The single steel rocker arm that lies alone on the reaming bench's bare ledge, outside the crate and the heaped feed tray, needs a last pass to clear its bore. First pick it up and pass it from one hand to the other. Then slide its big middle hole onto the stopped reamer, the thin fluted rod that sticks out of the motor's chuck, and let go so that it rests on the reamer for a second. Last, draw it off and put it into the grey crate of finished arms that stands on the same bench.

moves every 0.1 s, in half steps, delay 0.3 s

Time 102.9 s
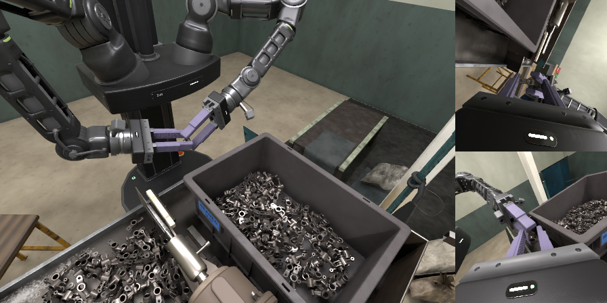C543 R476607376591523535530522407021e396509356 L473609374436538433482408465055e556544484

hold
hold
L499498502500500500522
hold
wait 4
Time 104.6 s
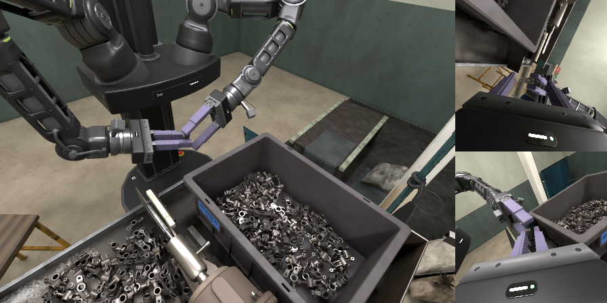C543 R475607375591523535530522407017e396508356 L475608377436538433482408465077e556540488

R445512451519514507500e463510500 L555468555506500493500
R443516444523518508500e452516501 L556466560508500494500
R444516440524518509500e454520501 L559464563509502492500
R451516446527518508500e461522499 L556466558507502491500
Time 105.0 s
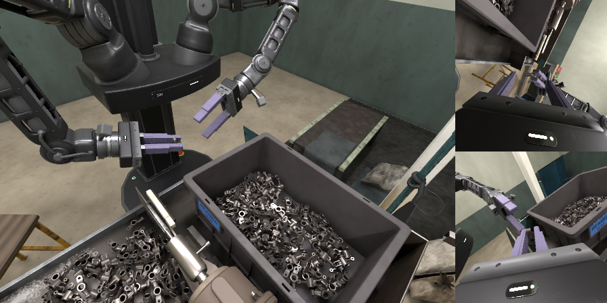C543 R467608369591524533525530408017e391509357 L485602386437541435479409463077e552524498

R459512455528520504500e463526498 L550470550506502493500
R469508462529520500500e465528498 L539476540505502497500
R476506468530518498500e463530500 L527484529504500499500
R480504474528518496500e462530502 L516490517502500499500
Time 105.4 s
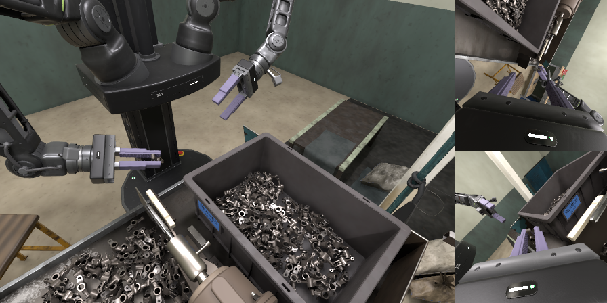C543 R455612357594524525510549413017e382514357 L498595399440549437474413458077e541505507

R481504478528520496500e463530504
R485504481529520494500e463530506
R487502482529518494500e462528508
R488502484529518494500e464528510
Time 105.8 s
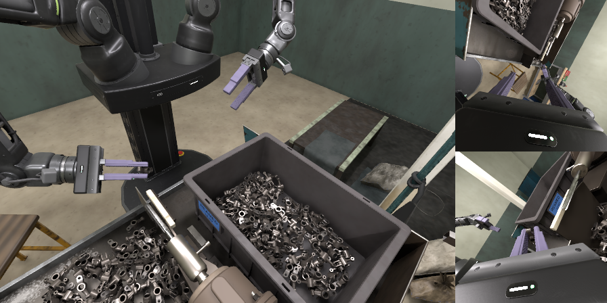C543 R450613350597517516500567426017e374520357 L503592404440552439472415455077e537500509

R490502485529518494500e463526512
R491500487529518492500e463526514
R491502487529518492500e465526515
R491504487529518492500e467526515
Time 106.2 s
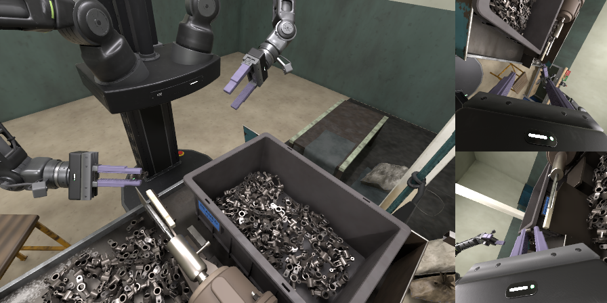C543 R448614345599510505495582443017e366526359 L503592404440551439472415456077e537500509

R491502487529518494500e468522518
R491502487529518494500e472518517
R493502488529518494500e482514512
R495502488527518493500
